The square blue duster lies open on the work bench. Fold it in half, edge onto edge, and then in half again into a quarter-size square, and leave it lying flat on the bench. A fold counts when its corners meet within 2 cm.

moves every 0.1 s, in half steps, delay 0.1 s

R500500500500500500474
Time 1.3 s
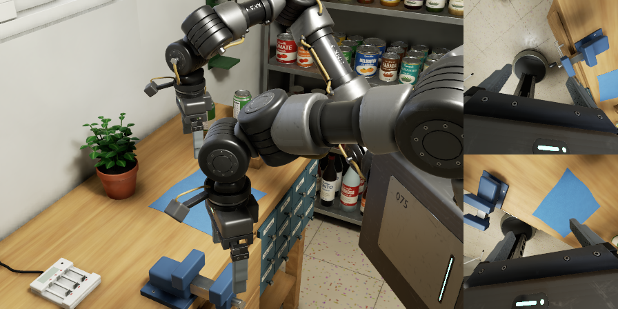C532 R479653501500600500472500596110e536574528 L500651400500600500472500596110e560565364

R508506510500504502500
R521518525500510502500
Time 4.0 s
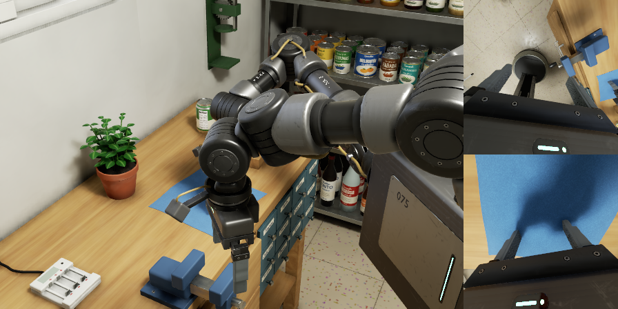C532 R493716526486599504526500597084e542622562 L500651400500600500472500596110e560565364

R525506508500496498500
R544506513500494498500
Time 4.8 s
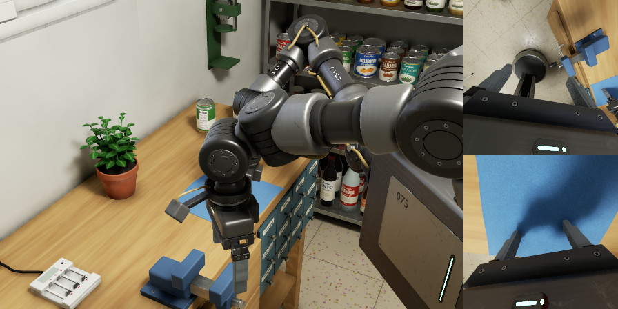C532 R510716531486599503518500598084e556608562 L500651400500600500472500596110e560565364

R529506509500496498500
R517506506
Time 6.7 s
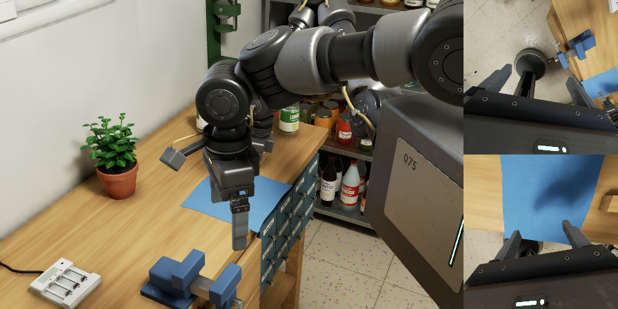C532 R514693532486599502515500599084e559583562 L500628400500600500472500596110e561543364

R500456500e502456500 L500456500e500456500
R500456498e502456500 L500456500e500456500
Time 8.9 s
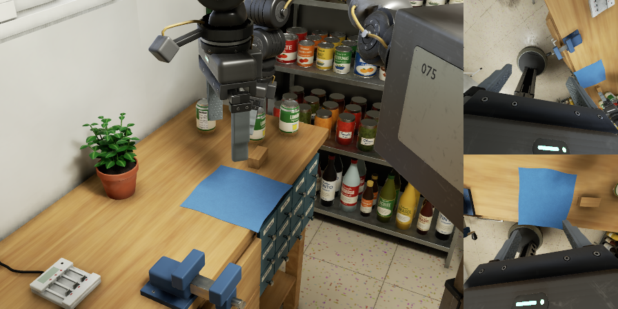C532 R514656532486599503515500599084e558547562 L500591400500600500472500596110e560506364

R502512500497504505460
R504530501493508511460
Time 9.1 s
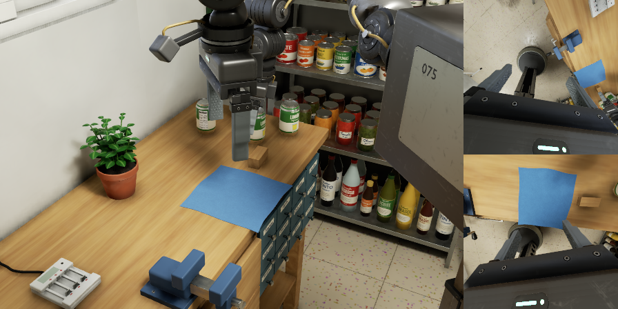C532 R515657532485599502516500599084e558547562 L500591400500600500472500596110e560505364

R508554500487516520460
R515570499483524527460
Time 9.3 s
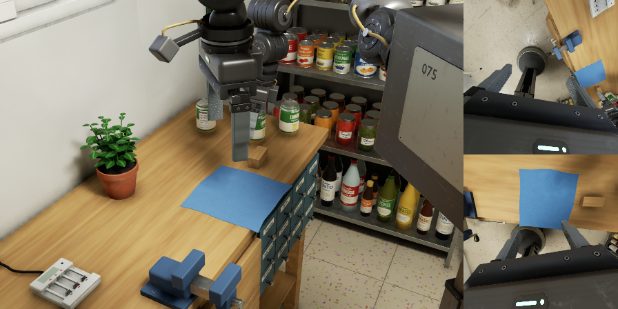C532 R515662532480598499520505598066e560550564 L500591400500600500472500596110e560505364

R523576499480530532470
R529574501480532534500
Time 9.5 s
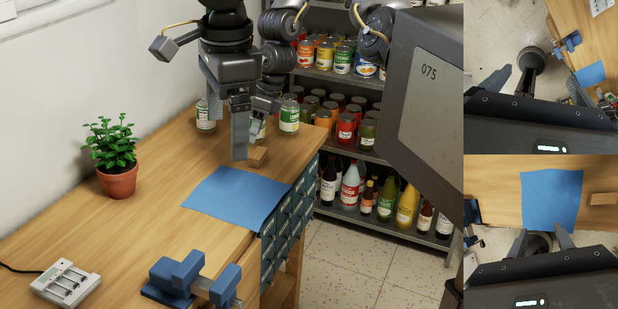C532 R517670532470595495529514595043e564554566 L500591400500600500472500596110e560505364

R533566502479532536500
R534562504479532536500
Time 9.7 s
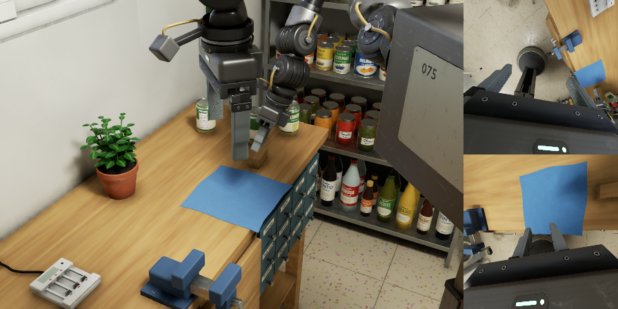C532 R520677532458591492536524590036e566560568 L500591401500600500472500596110e560505364

R534554506481530535500
R531548507482528533500
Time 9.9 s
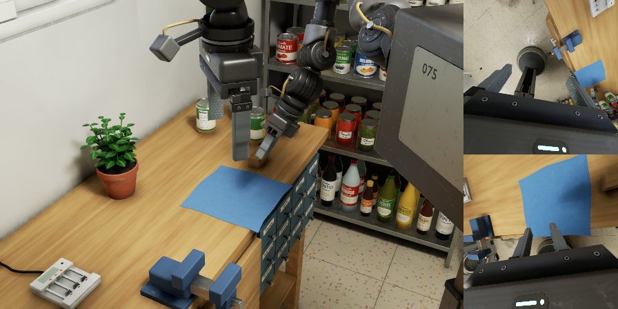C532 R523682532447585491542535584036e565568569 L500591400500600500472500596110e560505364

R529540507485526529500
R523530506488520524500
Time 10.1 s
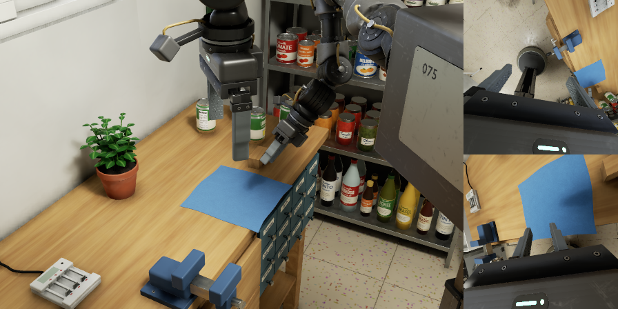C532 R526686533439579492545544578036e560579569 L500591401500600500472500596110e560505364

R516518504492514517500
R508510502495510511500
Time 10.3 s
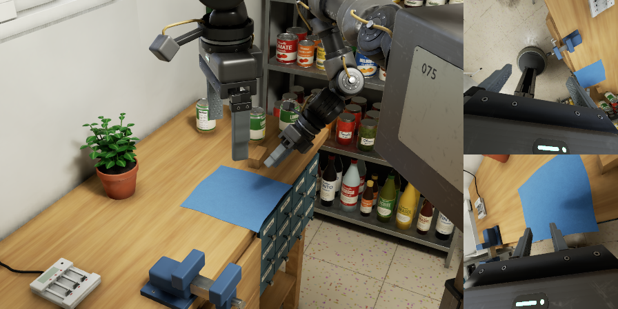C532 R528689534434575492546549574036e555588568 L500591401500600500472500596110e560505364

R506506499496508509500
R505506497496506507500e492540492
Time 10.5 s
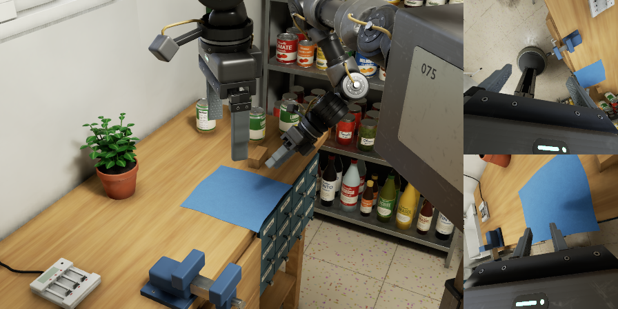C532 R529689534431572493547551572036e553592567 L500591400500600500472500596110e560505364

R506508499496506507500e503534497
R510510502496506507500e518530500
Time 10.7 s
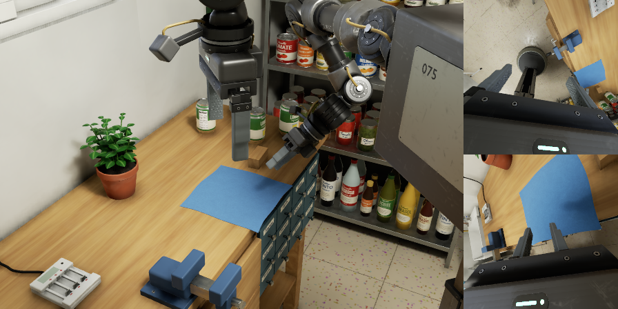C532 R529690534430571493547553571036e553595567 L500591400500600500472500596110e560505364

R509510498496506507500e520530501
R509508498496506507500e530524503
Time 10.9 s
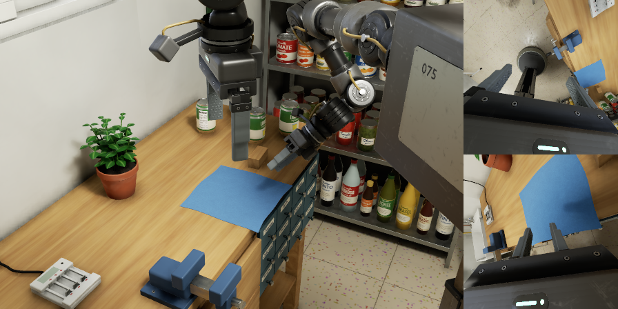C532 R530691534428569494547555569036e555598567 L500591401500600500472500596110e560505364

R510508500496508507500e536522504
R511506505496508507500e538518505
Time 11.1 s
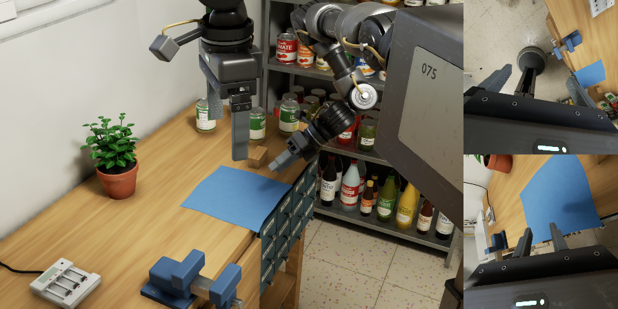C532 R531692534426567495547557567036e558601567 L500591400500600500472500596110e560505364

R510508502496508507500e534518504
R507508504496506507500e536516502
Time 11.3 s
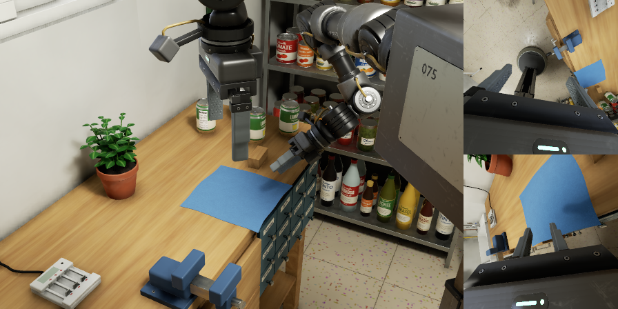C532 R532693534424565496547559565036e561602568 L500591400500600500472500596110e560506364

R512514503493510513500e558532499
R521522505487520521500e598554495
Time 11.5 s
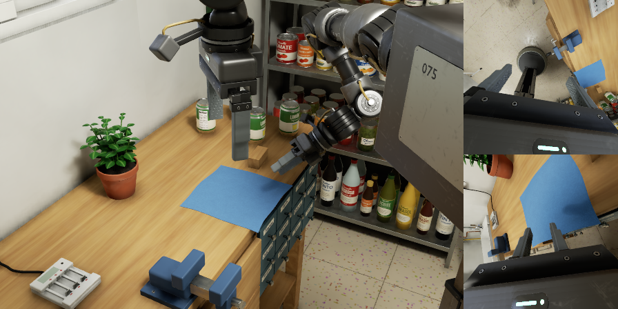C532 R533694534422563496547562563036e566605568 L500591400500600500472500596110e560505364

R531530507482528531500e629574483
R540534514479534538500e654586465
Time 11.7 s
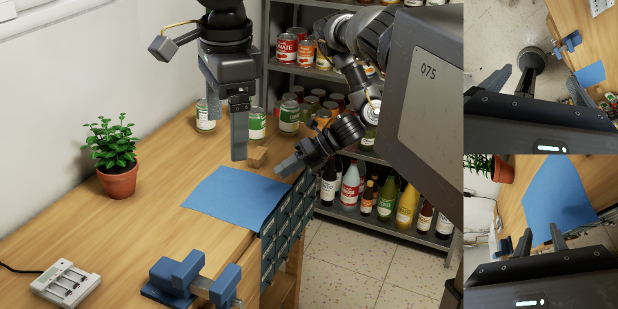C532 R535697535416555500546570554036e578612567 L500591400500600500472500596110e560505364

R548540515475540545500e676602435
R553546519469546552500e687616398
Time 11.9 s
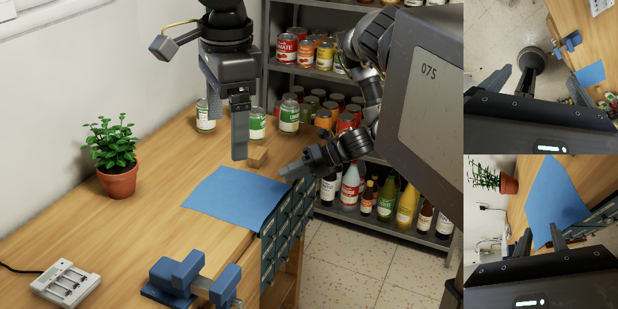C532 R539701537410542507541581542036e594621561 L500591401500600500472500596110e560505364

R554552523466550558500e682624356
R547552526466552558500e650626326
